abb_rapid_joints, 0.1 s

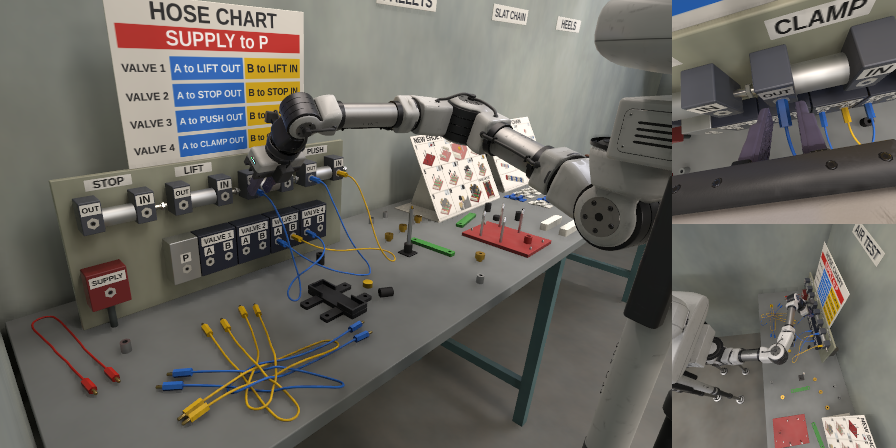R joints 8 105 -88 92 -114 81 77, 798 372 236, 64 12 -76, 18 -98 -1, 27. Torso joints 611. Base. Camera -50 710 504, 79 -50 -36, -53 -85 2
MoveAbsJ [7.5,105.4,-88.1,91.7,-113.7,80.6,77.2], vmax, fine, tool0;
g_MoveTo 27.4;
Set_torso [611.0];
Set_base [0.0,0.0,0.0];

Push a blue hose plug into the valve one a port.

MoveAbsJ [7.9,106.1,-87.5,92.7,-113.1,81.3,77.5], vmax, fine, tool0;
g_MoveTo 44.4;
